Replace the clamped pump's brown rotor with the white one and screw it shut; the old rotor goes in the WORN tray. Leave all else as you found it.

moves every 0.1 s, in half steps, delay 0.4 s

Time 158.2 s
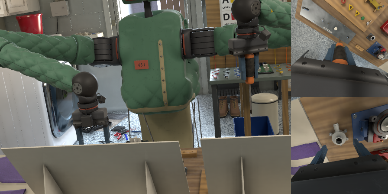C516 R441627562500600500599500483083e340531626 L574579555500600499402500482029e673556626

hold
R497514501
R497530501
R497544501
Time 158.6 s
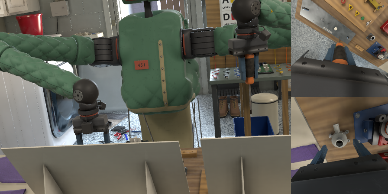C516 R441631562500600500599500483083e340533625 L574579555500600499402500483029e673556626

R499544502
R499542502
R499536502
R499520504
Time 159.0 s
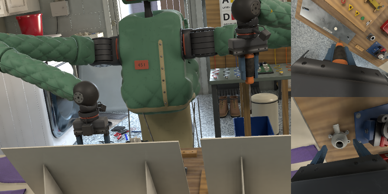C516 R441634562500600500599500483083e340534625 L574579555500600499402500483029e673556626

hold
hold
R497498501498500499460
R497498501498500499460
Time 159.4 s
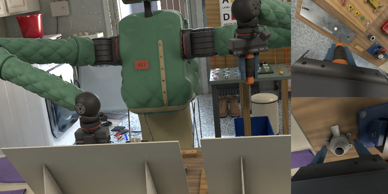C516 R441643561500600500599500483083e341539622 L574579555500600500402500483029e673556626

R499498502501500498460
R499496502501500498460
R499498502500500500490
R497498501500500500490
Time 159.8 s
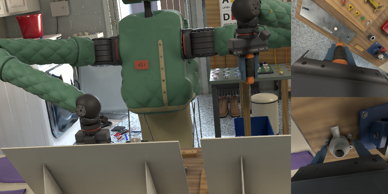C516 R441644562500600500599500483083e341540622 L574579555500600499402500483029e673556626

R499498504500500500490
hold
hold
R497498501
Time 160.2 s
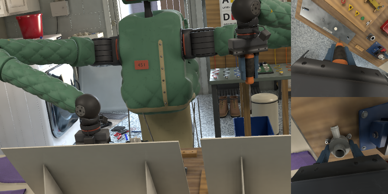C516 R441644561500600500599500483059e341540622 L574579555500600499402500483029e673556626

hold
hold
hold
R499488502e509494492
R499476502
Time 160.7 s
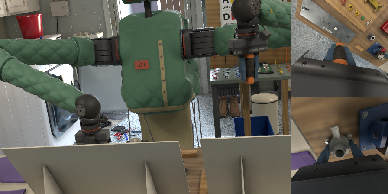C516 R441644562500600500599500483059e341540622 L574579555500600499402500483029e673556626

R499460502
R499450504
R497428503
R499408502e500462513
R506396502e507454511
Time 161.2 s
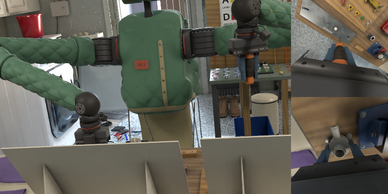C516 R441641561500600500599500483059e341538623 L574579555500600500402500483029e673556626

R518394504e516454503
R546408506e533460483
R573434506e551468459
R593462504e569476440
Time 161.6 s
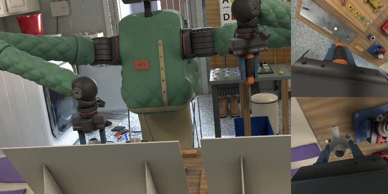C516 R441626562500600500599500483059e339533626 L574579555500600499402500483029e673556626

R601484505e578486432
R601496507e577492434
R594504509e576496438
R570516510
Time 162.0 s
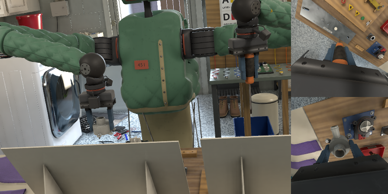C516 R452610562500600500599500483059e345523625 L574579555500600499402500482029e673556626

R544528508
R518532504
R506530502
R499518502
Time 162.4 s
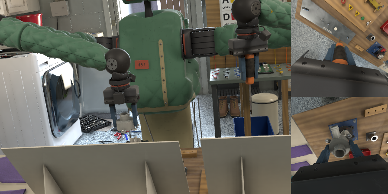C516 R472610563500600500599500483059e359519613 L574579555500600500402500483029e673556626

hold
hold
hold
hold
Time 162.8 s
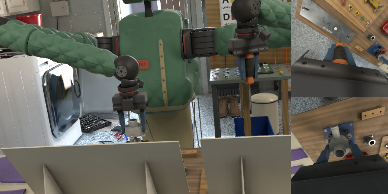C516 R476617563500600500599500483059e364521608 L574579555500600499402500483029e673556626

R497498503
hold
hold
hold
hold
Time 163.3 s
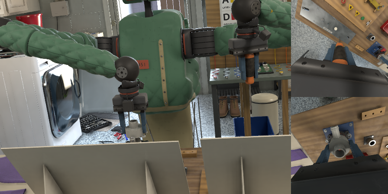C516 R477617563500600500599500483059e365522608 L574579555500600499402500482029e673556626

hold
R499504502
R499512502
R497516501
R497514503
R497514503
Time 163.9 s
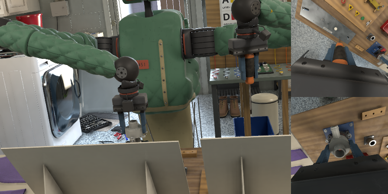C516 R476617563500600500599500483059e364522608 L574579555500600499402500483029e673556626

R499514504
R499508502
R500502500
hold
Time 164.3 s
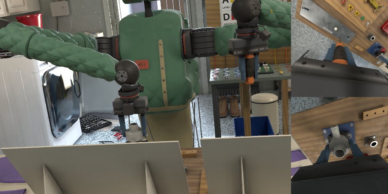C516 R476620563500600500599500483059e365524607 L574579555500600500402500483029e673556626

R499498502
R501498504
R500498506
R498498506
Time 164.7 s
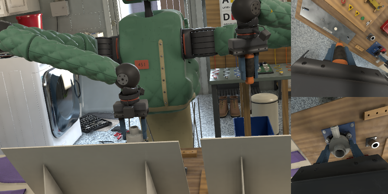C516 R476622563500600500599500483059e365525606 L574579555500600499402500483029e673556626

R496498505500500500500
hold
R495498503
R496498501
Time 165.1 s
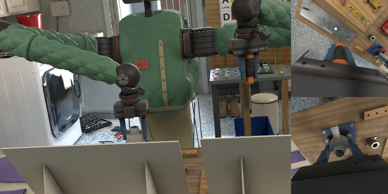C516 R477622563500600500598500483059e365525606 L574579555500600499402500483029e673556626

hold
R498498499
R500498500
hold
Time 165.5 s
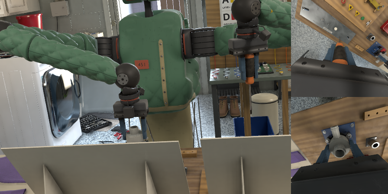C516 R476622564500600500598500483059e365525607 L574579555500600499402500482029e673556626

R501500503
hold
R501498504
R499496504
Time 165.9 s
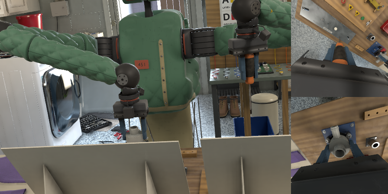C516 R476623563500600500599500483059e365525607 L574579555500600499402500483029e673556626

R498496506
R497498503
R497500501
R497502501
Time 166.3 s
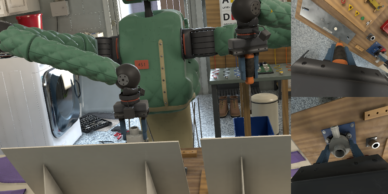C516 R477623563500600500598500482059e365525606 L574579555500600500402500483029e673556626

R499504502
R499504502
R497504501e509504492
hold
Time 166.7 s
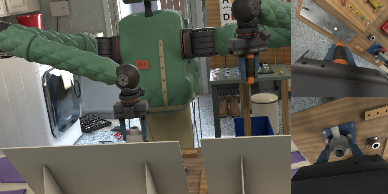C516 R476623563500600500598500483059e365525606 L574579555500600499402500483029e673556626

hold
hold
hold
R499500504500500500523
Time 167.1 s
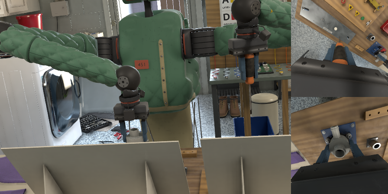C516 R476624563500600500598500483059e365526606 L574579555500600500402500483029e673556626

hold
hold
R499498502
hold
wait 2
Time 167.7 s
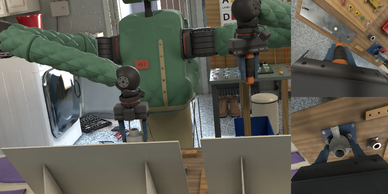C516 R476625563500600500598500483076e365525606 L574579555500600499402500483029e673556626

hold
R497488501
R497472501
R499448504 L488496505
R499422504 L470496507
R489408509499510496473 L444498510
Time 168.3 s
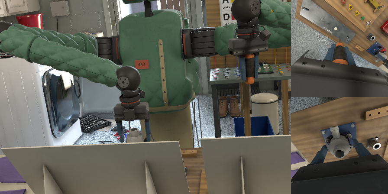C516 R476625563500600500598500483082e366525606 L574579555500600499402500483029e673556626

R476406517500526487500e456472545 L419502512
R459422529501542477500e430486564 L398502516
R446442538501554471500 L385502518
R441464542506560468500 L385502518e434488423
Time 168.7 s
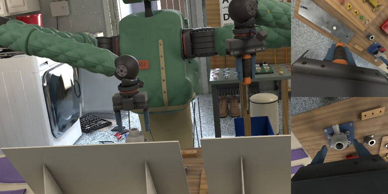C516 R476613563500600500598500482082e364521608 L570579556500600499402500482029e672556624

R442474543509562465500 L386504516e430488423
R445478541513562464500 L388504517e425490424
R442478543516562463500 L387506519e416496421
R440476544520560464500 L387504519e411492424
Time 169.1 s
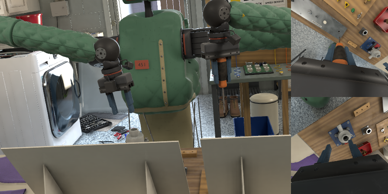C516 R468599569516599497587485453055e350517622 L550580558500600499402500483029e662554611

R440478544524556464500 L388504517e410496427
R440478544527556462500 L385502518e403492429
R441478542530554463500 L385504518e400496433
R445478541530548465500 L390504518e397492440
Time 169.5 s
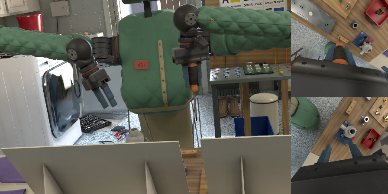C516 R456595577539592494553473419055e330525642 L527582561500600499402500482029e648551596

R453478536529542469500 L397506516
R465482531525534474500 L412512514
R477484520519522481500 L436522509
R490492512512512489500 L467532504
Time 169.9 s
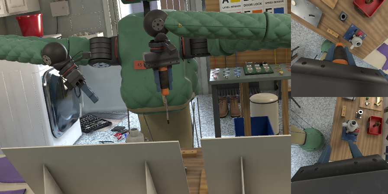C516 R444591586559581492511483402055e314536666 L503583565501600500402501482029e629548583

L487536502
R503496503 L499526504
hold
hold
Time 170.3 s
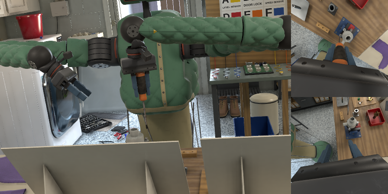C516 R436588591570571490488498401055e308545683 L486587567501600499402501482029e612548574

L499496502
hold
hold
hold
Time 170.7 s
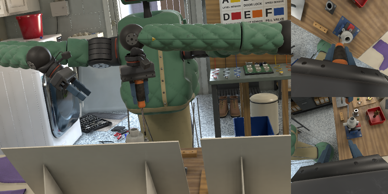C516 R436588591570571490486500401055e307546685 L485592567500600500402500483029e610551573

R506498500 L508496502
R508496501 L510496503
R508496502
hold
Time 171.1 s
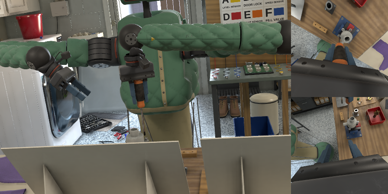C516 R436588591570571490486500401055e307546685 L485592567500600499402500483029e610551573

L503498503
hold
hold
L502502501
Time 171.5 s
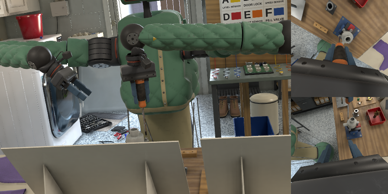C516 R437588591570571490487500401055e307546684 L486592567500600499402500483029e611551573

L502506501
L501508503
L501506503
L501506503
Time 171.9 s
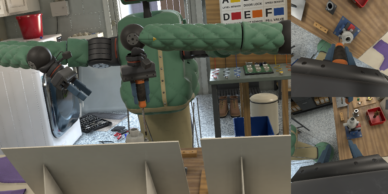C516 R437588591570571490487500401055e307546684 L486592567500600499402500483029e611551573

L501506503500508500500
L504504501500544500500e497512497
L504502499500586500500
L504502499500608500500
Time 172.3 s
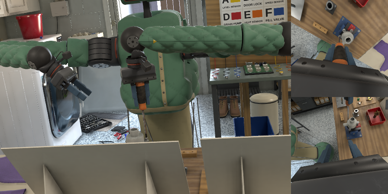C516 R437588591570571490487500401055e307546684 L486594567500600500402500483029e611552573

L502502501498614499500e489516494
L502502501498614499500
L502500501498616499500
L502500501498618499500
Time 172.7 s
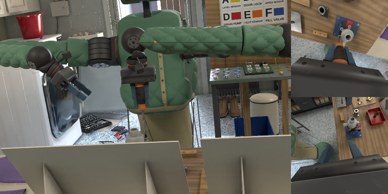C516 R437588591570571490487500401055e307546684 L486595567499600500403499522029e611554573

L501500503498616499500e489520494
L503500503498614499500
L504500501498616499500e495516496
L504500501498616499500
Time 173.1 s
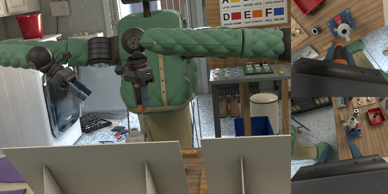C516 R437588591570571490487500401055e307546684 L486595566499600500457499590029e611558572

L502500501498616499500
L501500503498614499500e490514497
Re503504490 L502500501498614499500
L504500501498614499500
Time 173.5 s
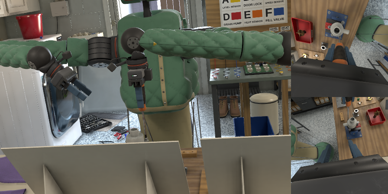C516 R437588591570571490487500401055e307545684 L486595567499600500526500596029e610560572

L504500501498616499500
L503500503498614499500
L503500503498614499500
L504500501500614500500
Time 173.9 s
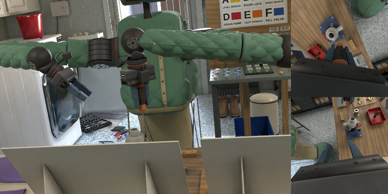C516 R437587591570571490487500401055e307545684 L486595567500600500592500538029e610562572

L504500501500614500500e495512496
L504496501500614500500
L503492503498598499500
L503492503498526499500
